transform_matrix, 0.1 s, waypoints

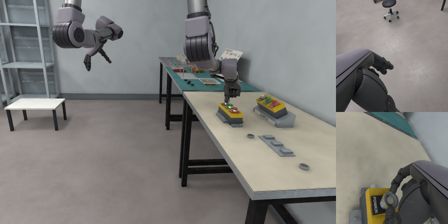R 397 -356 874, 0 -1 -100, 99 -12 0, 14, tips 15 26 108, 22 64 110, 5 45 63, -12 42 56, -28 39 51. L 251 345 1023, 40 -8 -92, 49 -82 28, 96, tips 15 12 123, 26 -105 124, 5 -106 125, -16 -106 122, -40 -102 103. Base. Camera -776 -497 1211, 87 36 -34, 39 -92 4
right matrix: 0.116 0.993 -0.001 0.397 0.993 -0.116 -0.007 -0.356 -0.007 0.000 -1.000 0.874; gripper: 0.014; thumb: 0.015 0.026 0.108; index: 0.022 0.064 0.110; middle: 0.005 0.045 0.063; ring: -0.012 0.042 0.056; little: -0.028 0.039 0.051
left matrix: 0.777 0.490 0.395 0.251 0.560 -0.825 -0.078 0.345 0.288 0.282 -0.915 1.023; gripper: 0.096; thumb: 0.015 0.012 0.123; index: 0.026 -0.105 0.124; middle: 0.005 -0.106 0.125; ring: -0.016 -0.106 0.122; little: -0.040 -0.102 0.103
base: 0.000 0.000 0.000

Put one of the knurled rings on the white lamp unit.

right matrix: 0.125 0.992 0.001 0.397 0.992 -0.125 0.002 -0.356 0.002 0.001 -1.000 0.863; gripper: 0.000; thumb: 0.016 0.032 0.106; index: 0.022 0.058 0.107; middle: 0.005 0.044 0.063; ring: -0.011 0.041 0.057; little: -0.027 0.039 0.051
left matrix: 0.777 0.490 0.395 0.251 0.560 -0.825 -0.078 0.345 0.287 0.282 -0.915 1.023
base: 0.000 0.001 0.000
